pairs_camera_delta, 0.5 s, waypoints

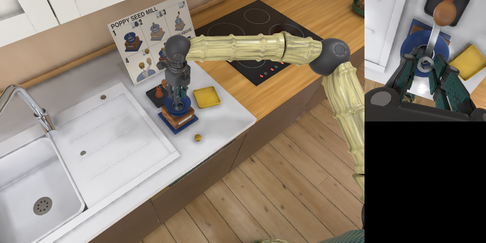R -18 -109 952, -2 52 85, 72 -59 37, 26. Camera 908, 0 -54 -84

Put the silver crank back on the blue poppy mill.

position x=+0 y=+6 z=+8 rotation rx=+0.0 ry=+0.0 rz=+0.0 grip=-26
